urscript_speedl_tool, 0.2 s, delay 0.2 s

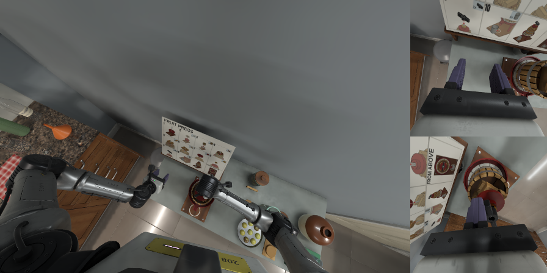R 9 749 14, 0 100 0, 26 0 -96, 0. L -238 782 75, 25 77 59, 92 0 -40, 50. Base. Head 11 69. Camera 1023, 0 93 36, 100 0 0

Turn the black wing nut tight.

speedl(in_tool([-0.133, 0.088, 0.003, 0.01, -0.01, 0.00]), a=5) # right
rq_move(254) # right
speedl(in_tool([0.000, 0.000, 0.000, 0.00, 0.00, 0.00]), a=5) # left
rq_move(120) # left
set_base([0.000, 0.000, 0.00])
set_head([0.00, 0.00])
